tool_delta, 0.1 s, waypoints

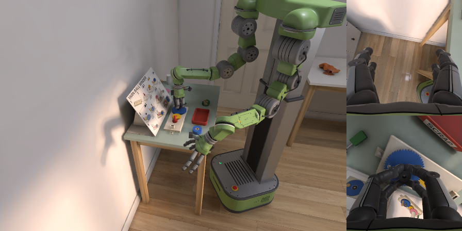R 15 844 1228, 1 100 0, 30 0 -95, 0, tips 19 -6 144, 18 6 144, -18 6 144, -18 -7 145. L 48 778 703, -60 80 5, 8 0 100, 126, tips 18 74 147, 18 -74 147, -18 -74 147, -18 74 147. Base. Camera 902, -2 60 80, 100 3 0

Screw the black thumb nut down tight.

R500499498500499555500t499506497i500487493m500488494r500514493 L500500500500500501500t500500500i500500500m500500500r500500500 B500500500
